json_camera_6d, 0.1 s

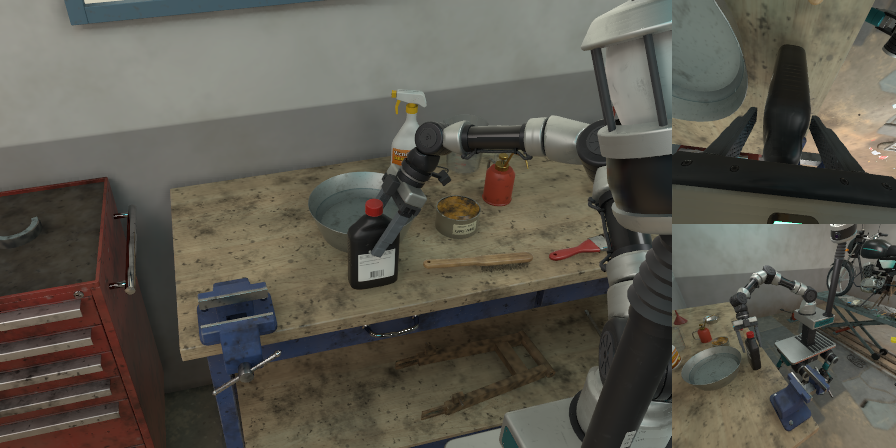R 82 33 1414, -47 77 43, 24 58 -78, 85. Camera 1906, -2 -80 -60
{"arm": {"position": [0.082, 0.033, 1.414], "rotation": [0.850, 0.263, 0.458, 0.243, 0.576, -0.781], "gripper": 0.085}}

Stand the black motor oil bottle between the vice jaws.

{"arm": {"position": [0.082, 0.034, 1.416], "rotation": [0.850, 0.262, 0.457, 0.242, 0.577, -0.780], "gripper": 0.085}}
